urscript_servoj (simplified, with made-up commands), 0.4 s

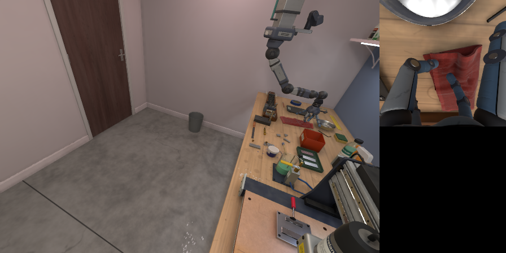R joints 23 35 64 0 -99 135, 451 -189 836, 0 0 -100, -92 -39 0, 30, tips 0 -23 146, 111 0 132, 0 23 146, -111 0 132. Torso joints 492. Base. Camera -706 -1451 1503, 5 83 -56, 100 1 10
servoj([0.3975, 0.6049, 1.1192, -0.0063, -1.7288, 2.3476])
rq_move(204)
set_thumb([0.000, -0.023, 0.146])
set_index([0.111, 0.000, 0.132])
set_middle([0.000, 0.023, 0.146])
set_ring([-0.111, 0.000, 0.132])
set_torso([0.492])
set_base([0.000, 0.000, 0.0000])

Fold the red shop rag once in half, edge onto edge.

servoj([0.3988, 0.6103, 1.0453, -0.0116, -1.6585, 2.3513])
rq_move(208)
set_thumb([0.000, -0.022, 0.146])
set_index([0.116, 0.000, 0.129])
set_middle([0.000, 0.022, 0.146])
set_ring([-0.115, 0.000, 0.129])
set_base([0.000, 0.000, -0.0001])
